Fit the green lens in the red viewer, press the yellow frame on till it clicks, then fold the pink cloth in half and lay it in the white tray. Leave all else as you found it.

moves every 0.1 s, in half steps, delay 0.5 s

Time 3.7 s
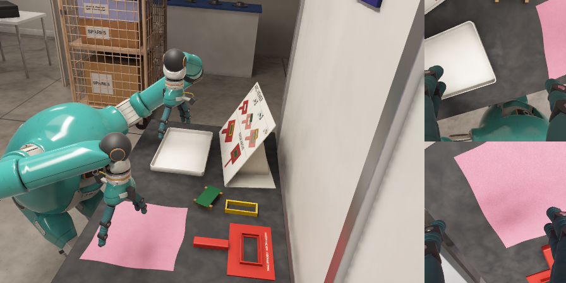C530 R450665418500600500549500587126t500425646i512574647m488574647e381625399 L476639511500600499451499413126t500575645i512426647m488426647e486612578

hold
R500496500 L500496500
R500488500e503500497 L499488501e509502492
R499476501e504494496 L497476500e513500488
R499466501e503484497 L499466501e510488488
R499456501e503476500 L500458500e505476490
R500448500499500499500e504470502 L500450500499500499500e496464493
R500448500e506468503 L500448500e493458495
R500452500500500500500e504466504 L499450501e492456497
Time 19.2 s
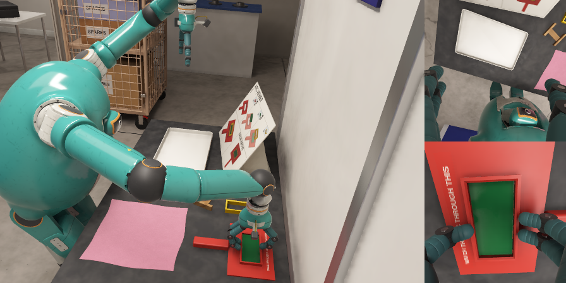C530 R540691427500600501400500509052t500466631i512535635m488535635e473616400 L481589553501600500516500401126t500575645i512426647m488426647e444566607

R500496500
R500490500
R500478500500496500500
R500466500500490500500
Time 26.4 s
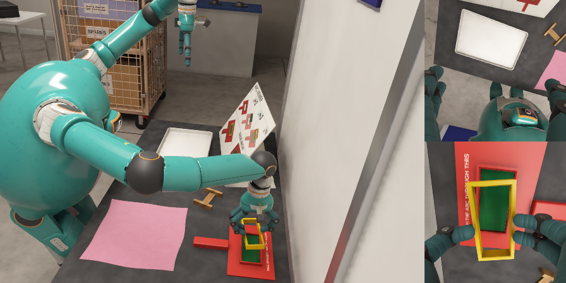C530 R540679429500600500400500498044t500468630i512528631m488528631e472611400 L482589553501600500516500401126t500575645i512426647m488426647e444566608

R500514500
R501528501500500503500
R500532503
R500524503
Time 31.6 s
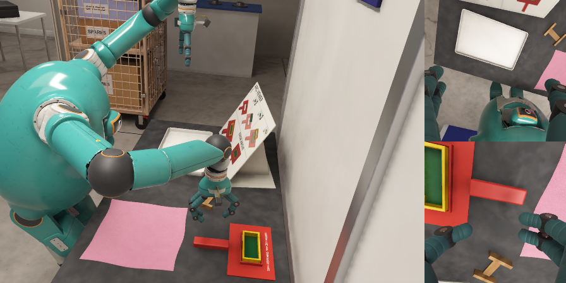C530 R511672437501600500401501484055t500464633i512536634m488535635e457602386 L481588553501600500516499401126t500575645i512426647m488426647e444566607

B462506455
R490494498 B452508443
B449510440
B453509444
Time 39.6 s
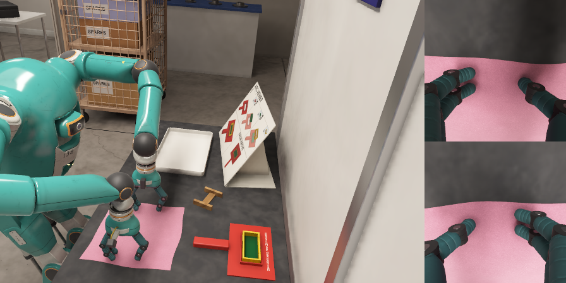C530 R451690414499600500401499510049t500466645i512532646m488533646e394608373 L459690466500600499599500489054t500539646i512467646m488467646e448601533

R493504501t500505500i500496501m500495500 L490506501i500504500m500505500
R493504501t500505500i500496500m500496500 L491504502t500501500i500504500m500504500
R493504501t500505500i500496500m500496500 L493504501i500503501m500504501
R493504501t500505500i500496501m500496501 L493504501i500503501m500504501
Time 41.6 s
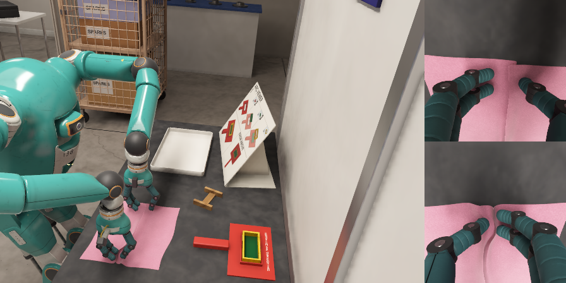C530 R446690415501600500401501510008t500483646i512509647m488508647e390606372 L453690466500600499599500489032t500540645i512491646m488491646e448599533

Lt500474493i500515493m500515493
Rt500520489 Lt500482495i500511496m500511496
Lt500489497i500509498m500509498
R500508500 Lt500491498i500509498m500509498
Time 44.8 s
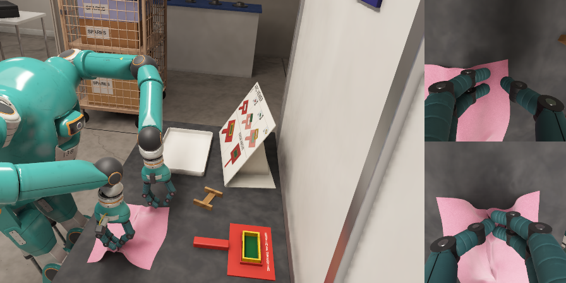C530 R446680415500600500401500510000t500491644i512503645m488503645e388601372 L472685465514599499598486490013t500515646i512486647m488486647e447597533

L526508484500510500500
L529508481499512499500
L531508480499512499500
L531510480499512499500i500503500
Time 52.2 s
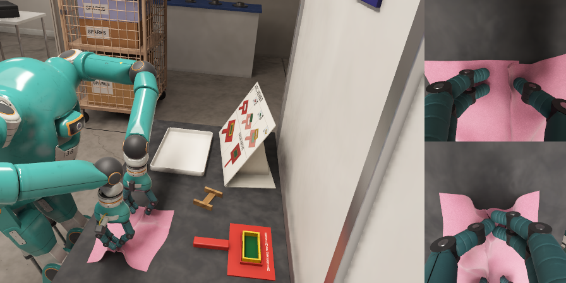C530 R446680415500600500401500510000t500491644i512503645m488503645e388602372 L453690462500600500596499473030t500533645i512485646m488486646e447601530

L501512501i500505500m500501500
Li500505500
Lt500494498i500504498m500504498
Lt500484496i500511495m500511495
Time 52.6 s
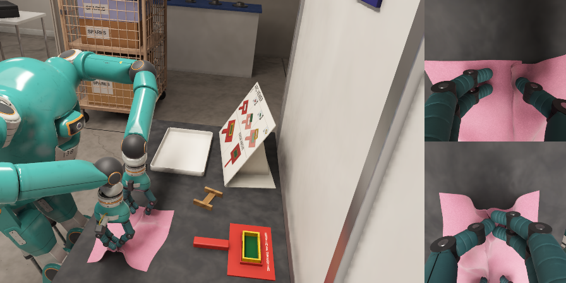C530 R445680415500600500401500510000t500491644i512503645m488503645e388602372 L452690462501600500596499473029t500536646i512489647m488490647e447601530

Lt500475493i500517492m500517492
Lt500475493i500517492m500516492
Lt500480494i500512495m500512495
Lt500486496i500509497m500510497
hold
Lt500487495i500507498m500510496
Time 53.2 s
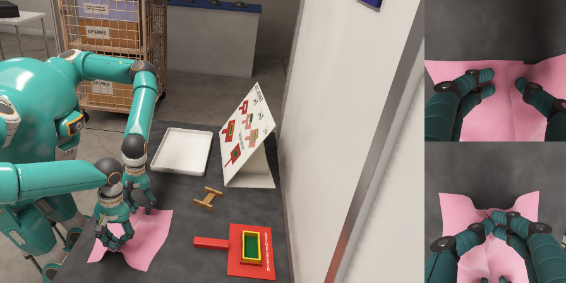C530 R445680415500600500401500510000t500491644i512503645m488503645e388602372 L452690462501600500596499473022t500533645i512493646m488495645e447601530

Lt500486495m500510496
L497502503t500485494i500507497m500510495
L497494503
L499486501t500484494
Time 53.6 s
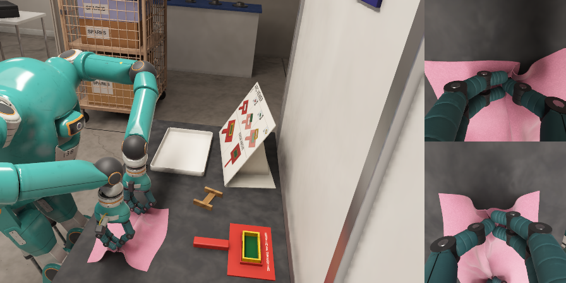C530 R446680415500600500401500510000t500491644i512503645m488503645e388602372 L453691462501600499596499473000t500517641i512508639m488506641e447601530

L499482501
L500476500
L500470500t500488495
L500468500t500504504i500489506m500490505
L500466500t500503504
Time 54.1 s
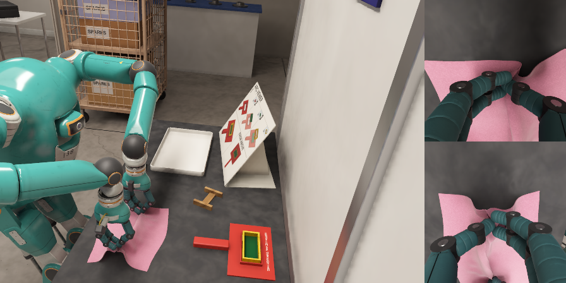C530 R446680415500600500401500510000t500491644i512503645m488503645e388602372 L452690462501600500596499473000t500516642i512512640m488508642e447601530

L500476500t500502503i500490506
Lt500499502i500488504m500490503
Lt500497501i500490503
Lt500495500
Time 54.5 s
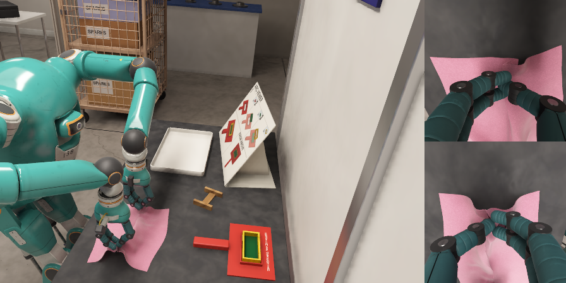C530 R446680415500600500401500510000t500491644i512503645m488503645e388602372 L452685462500600500596500473000t500512642i512511640m488510641e447598531

Lt500495500
L508502500500498497500t500505500i500489500m500489500
L531506501499496493500
L554510502496492490500
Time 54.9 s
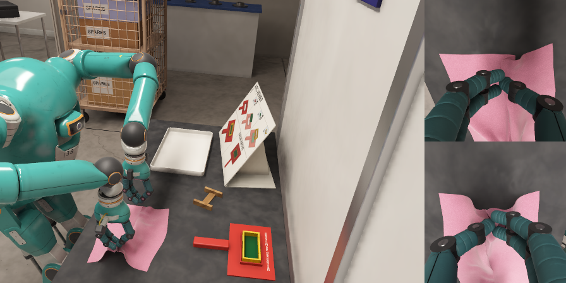C530 R446680415500600500401500510000t500491644i512503645m488503645e388602372 L452680462500600500596500473000t500514645i512502646m488501646e447595532

L569512504496488487500
L573514503496488484500
L566518501498490486500
L548524502498492489500
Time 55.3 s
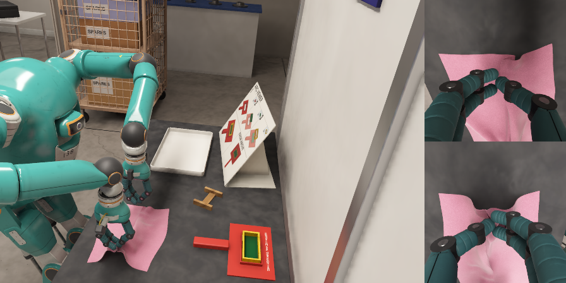C530 R446680415500600500401500510000t500491644i512503645m488503645e388602372 L453680462501600500596499473000t500509646i512495646m488495646e447595532

L525530501
L508532500
L500526500
L504516496500502500500
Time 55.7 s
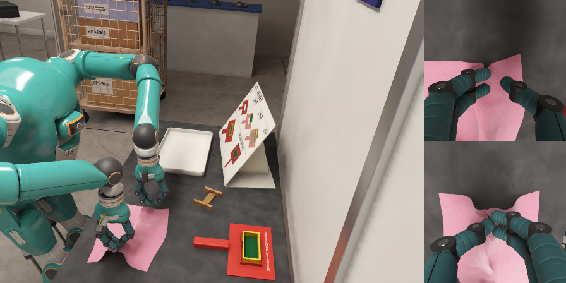C530 R446680415500600500401500510000t500491644i512503645m488503645e388602372 L467683463510599498598490481012t500515646i512486646m488486646e447597532

L517506489500506500500
L529506484500510500500
L533508480500512500500i500500501
L533508480499514499500
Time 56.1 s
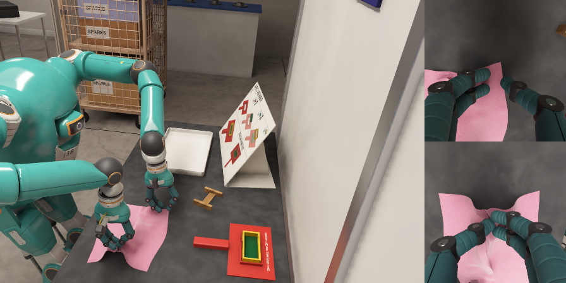C530 R446680415500600500401500510000t500491644i512503645m488503645e388602372 L473689463515599497598485484013t500516646i512486646m488486646e447602531

L535508479499514499500
L536508477499512499500
L535508476499512499500i500503500
L534510474499512499500i500505500
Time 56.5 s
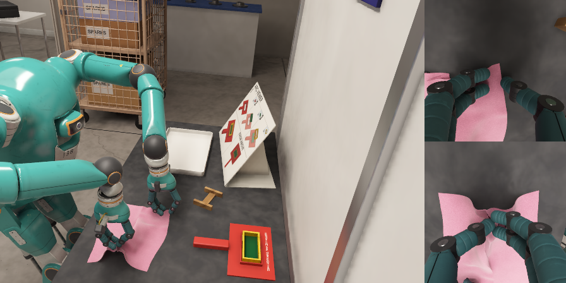C530 R445680415500600500401500510000t500491644i512503645m488503645e388602372 L476690461515599497597485480013t500516646i512485646m488485646e447605529

L529510476500512497500
L525506480499510496500i500507499
L515500489497506497500
L507496496i500507499
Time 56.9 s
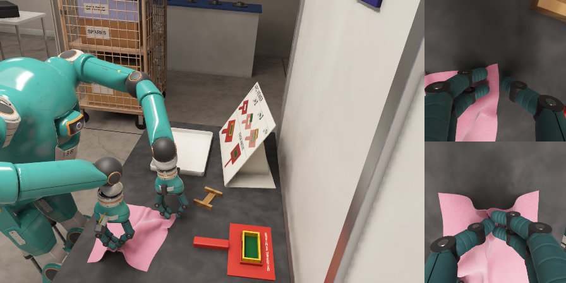C530 R445680415500600500401500510000t500491644i512503645m488503645e388602372 L482689457514599496595486471015t500516646i512482647m488485646e444610524

Li500503499
Li500499500
L500498500i500497500
hold
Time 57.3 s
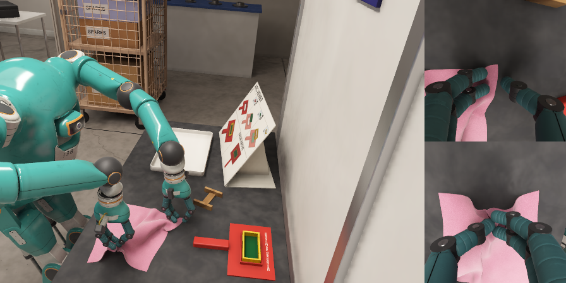C530 R445680415500600500401500510000t500491644i512503645m488503645e388602372 L488689453514599495592485463014t500516646i512483647m488486646e438616516

L500500500
L497492500t500507500i500492500m500493500
L491474502t500516500i500484500m500484500
L479462506500498503500i500484500m500484500
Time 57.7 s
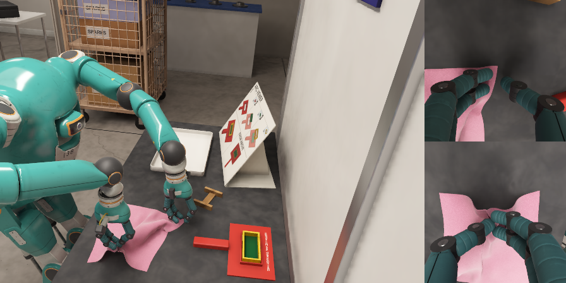C530 R446680415500600500401500510000t500491644i512503645m488503645e388602372 L489689452514599494591484463011t500516646i512489646m488486646e438616516

L458458514503496506500m500489500
L440464517504494510500t500504500
L427472521504492513500
L421480521505492514500t500501500
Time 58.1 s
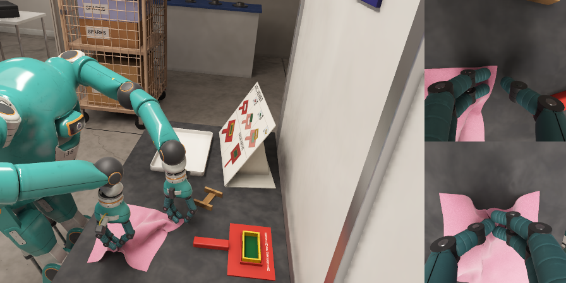C530 R446680415500600500401500510000t500491644i512503645m488503645e388602372 L489688452515599494591484463015t500517646i512485646m488485646e439615516

L424480521505492514500
L434484517505492512500
L451488512502494509500
L469494507503496506500
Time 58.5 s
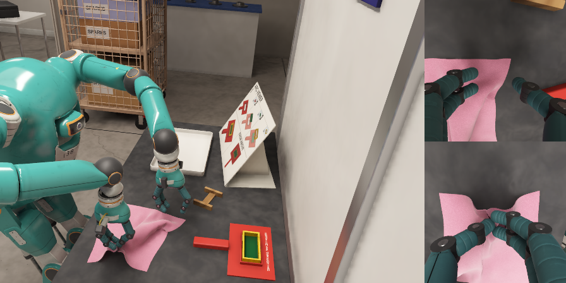C530 R446680415500600500401500510000t500491644i512503645m488503645e388602372 L480680455511599496593488465044t500531646i512470646m488470647e444605524

L487498504
hold
hold
L500518503500500503500
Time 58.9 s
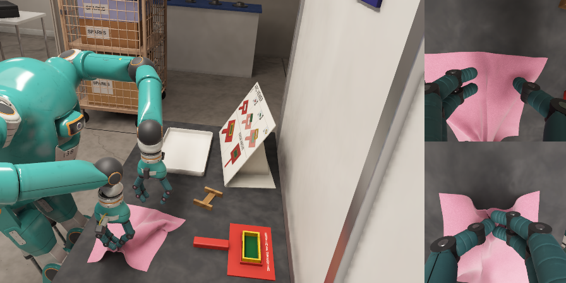C530 R446680415500600500401500510000t500491644i512503645m488503645e388602372 L464676459503600499596497471046t500532646i512469646m488469647e446597530

L497536506
L497552506
L497554506
L498546504
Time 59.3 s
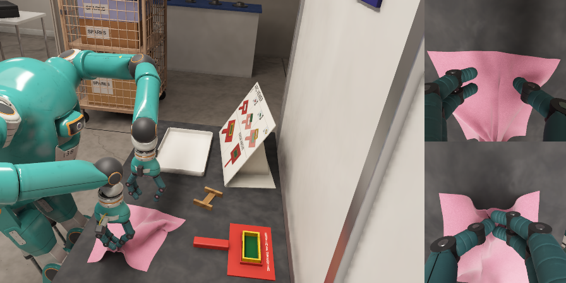C530 R446680415500600500401500510000t500491644i512503645m488503645e388602372 L460675460501600500596500472046t500532646i512469646m488469647e446596531

L499534501e499514496
L500526500e497510494
L500518500
L500510500
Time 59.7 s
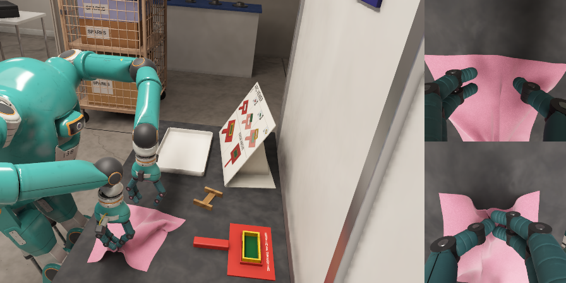C530 R446680415500600500401500510000t500491644i512503645m488503645e388602372 L460681461499600500596501472046t500532646i512469646m488469647e447600531

hold
hold
L496506501t500499500i500501500m500502500
L491506502t500490500i500510500m500510500
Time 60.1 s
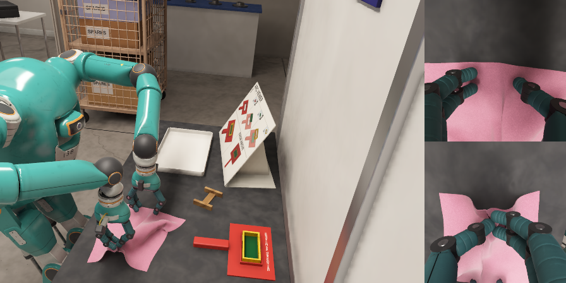C530 R446680415500600500401500510000t500491644i512503645m488503645e388602372 L460690461499600500596501472046t500532646i512469646m488469647e447604530

L490506504t500488500i500511500m500512500
L490506504t500499500i500511500m500511500
L487506504t500489497i500506498m500507498
L487506504t500478493i500512496m500512496
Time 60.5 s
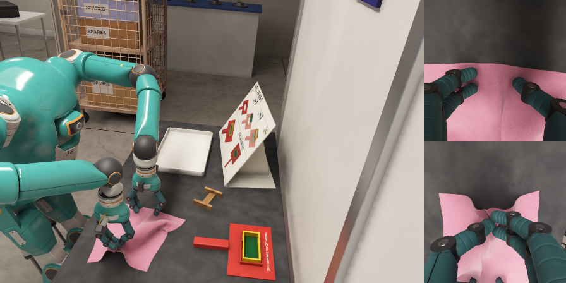C530 R445680415500600500401500510000t500491644i512503645m488503645e388602372 L460690461500600500596500472045t500532645i512469646m488469647e447604530

L489506502t500469489i500516494m500516494
L491504502m500514495
L496500501t500487495i500511497m500511496
Lt500498501i500504500m500505499
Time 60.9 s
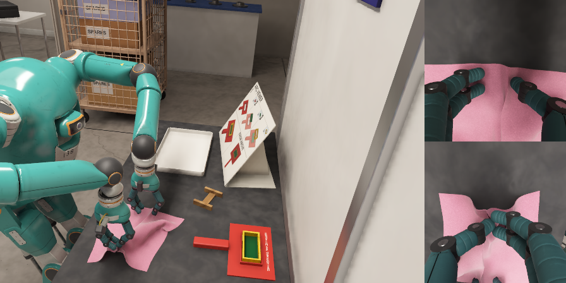C530 R446680415500600500401500510000t500491644i512503645m488503645e388602372 L459690462501600500596499472033t500530646i512480646m488480647e447603530

Lt500504504i500500502m500500502
L500500500t500506505i500498503m500498503
Lt500507505i500497503m500497503
hold
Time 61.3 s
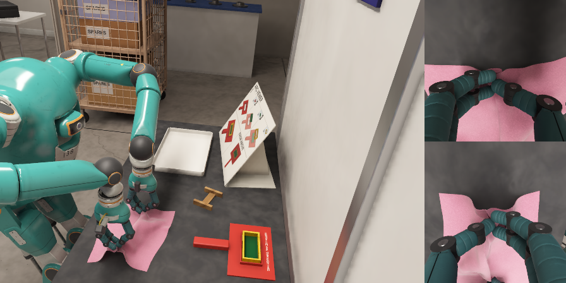C530 R446680415500600500401500510000t500491644i512503645m488503645e388602372 L457691462500600500596500472000t500502637i512494641m488494642e447603530

Lm500499501
Lt500504502m500499501
Li500498501m500499501
Lt500505503m500499501
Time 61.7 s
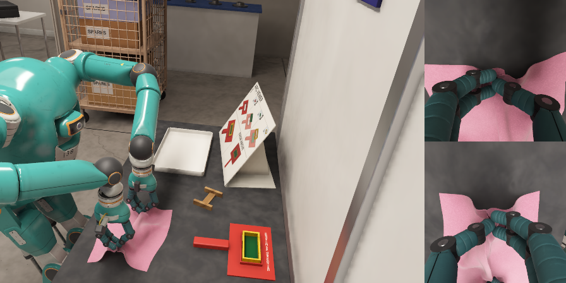C530 R446680415500600500401500510000t500491644i512503645m488503645e388602372 L456691462499600500596501472000t500505641i512493644m488494644e447603530

hold
Li500498501m500498501
L500502500t500506502i500496501m500496501
L501498501t500507502i500495501m500494501
L501494501t500507502i500495501m500494501
L507482499499500496500t500506502i500496501
L517468498498496491500i500498500m500498500
L537468499496494487500t500501500
L562482500496492484500
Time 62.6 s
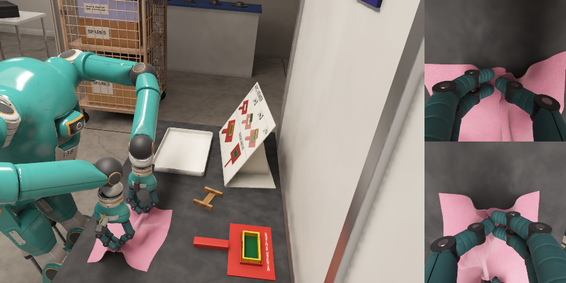C530 R445680415500600500401500510000t500491644i512503645m488503645e388602372 L456690462499600500596501472001t500509643i512490646m488491646e447603530

L572496501496492484500
L569504501496492484500
L550516501496494487500
L524530500
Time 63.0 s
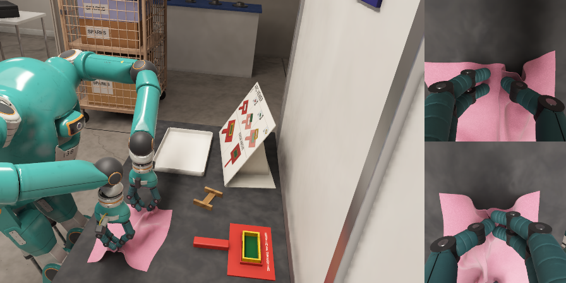C530 R446680415500600500401500510000t500491644i512503645m488503645e388602372 L458686462503600499596497473014t500516646i512486647m488485647e447600531

L507532499
L501524499
L507514496501502499500
L519510491501506499500
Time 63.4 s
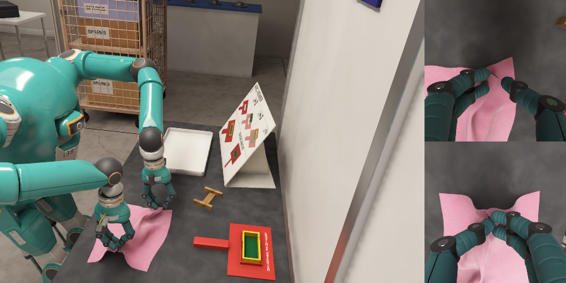C530 R446680415500600500401500510000t500491644i512503645m488503645e388602372 L473684462514599497597486479014t500516645i512485646m488485647e447599532

L527510486499510499500
L532510481499512499500m500499501
L533510480499512499500
L532510479500510497500i500503501
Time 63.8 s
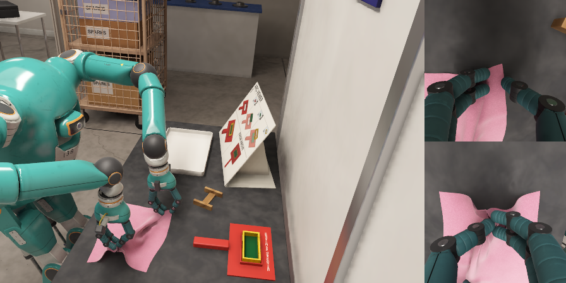C530 R446680415500600500401500510000t500491644i512503645m488503645e388602372 L476690462517599496597483480013t500516645i512485646m488486646e447603531

L532510479499510496500
L532512476499510496500m500504500
L532512476499510496500m500505500
L528512477499510496500i500500499m500506500
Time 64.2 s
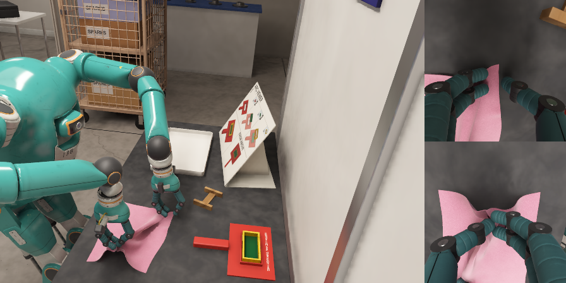C530 R445680415500600500401500510000t500491644i512503645m488503645e388602372 L480690460516599495595483474016t500516645i512483646m488484646e446607528

L522508482m500507500
L513500491499502499500
L506498497m500507500
Lm500503499
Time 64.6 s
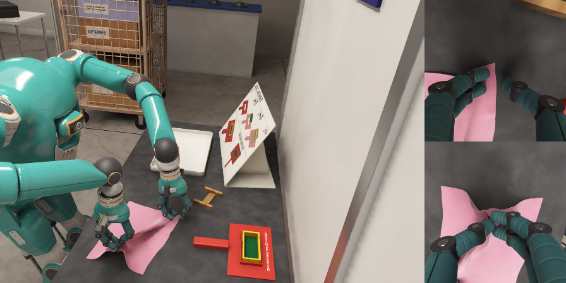C530 R445680415500600500401500510000t500491644i512503645m488503645e388602372 L486689455517598494593482467016t500516645i512485647m488481647e443612523

Lm500499499
Lm500497500
hold
R500500500 L500498500t500503500i500496500m500495500
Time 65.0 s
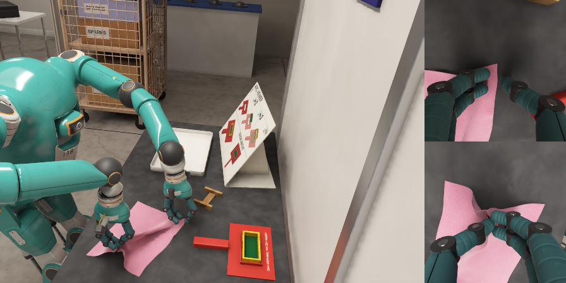C530 R445680415500600500401500510000t500491644i512503645m488503645e388602372 L489689452517598493591482463014t500516645i512485646m488485647e440615518

R500496500 L494482503t500512500i500488500m500487500
R500488500 L486466505t500518500i500482500m500482500
R500486500 L467458509503498503500
R500486500 L449460512504496510500
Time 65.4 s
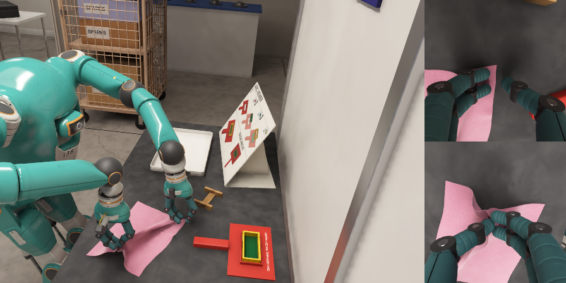C530 R446680415500600500401500510000t500491644i512503645m488503645e388602372 L490689452517598492591481463013t500516645i512485646m488487646e440615518

R500486500 L434464517505494514500t500503500
R500486500 L427472521506492516500
R500486500 L424478521506490516500
R500486500 L427480518505492514500
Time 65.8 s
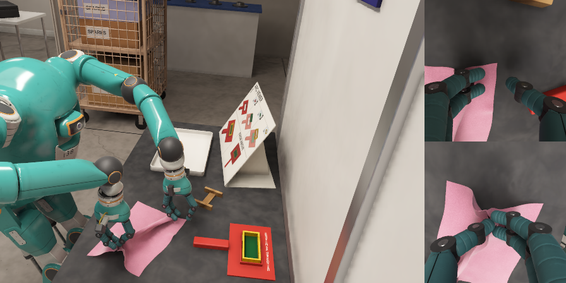C530 R446679414500600500401500510000t500491644i512503645m488503645e388601372 L488685453518598492591481463033t500526646i512476646m488476647e442611520

R500488500 L441484516504494513500
R500488500 L459488511504496510500
L479494506
R501498499 L493498501501498504500
